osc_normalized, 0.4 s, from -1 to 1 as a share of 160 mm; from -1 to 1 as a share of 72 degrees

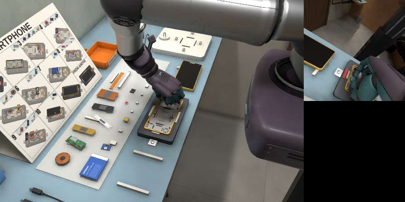R 384 -164 15, 0 -12 -99, -100 2 0, 2, tips 17 34 106, 18 57 108, 7 44 64, -10 41 58, -22 41 52. Camera 189 556 674, 25 -71 -66, -94 -34 1

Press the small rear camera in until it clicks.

[0.000, 0.000, 0.008, 0.000, 0.000, 0.000, 0.91, 0.000, 0.000, 0.000, 0.000, 0.016, 0.000, 0.000, -0.004, 0.036, 0.003, 0.003, 0.018, -0.004, -0.001, 0.022]
